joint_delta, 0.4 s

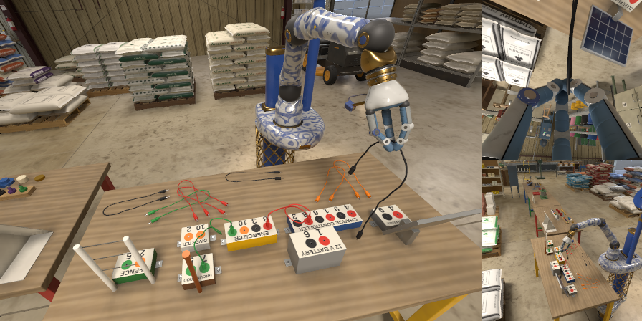R joints 23 30 37 70 -17 55 -73, 692 33 410, 50 12 -86, 5 99 16, 0, tips 0 -5 149, 6 4 149, -7 4 148. Torso joints 581. Base. Camera 1080 -382 714, -80 9 -60, 15 99 -6

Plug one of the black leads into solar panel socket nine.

R495482505424508576485501t500511494i487491492m511493493 B500500500
